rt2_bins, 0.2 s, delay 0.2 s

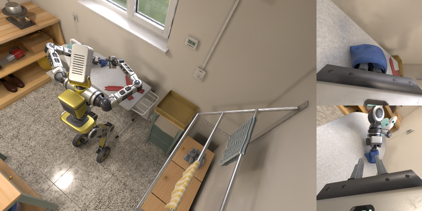R 462 115 1028, 8 82 -57, 51 46 73, 33. L 544 222 913, 69 -54 -48, -10 -73 68, 8. Base. Camera -514 -780 2195, 58 16 -80, 48 -86 18

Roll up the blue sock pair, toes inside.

0 135 144 122 127 137 123 178 128 128 128 128 128 128 234 128 128 128
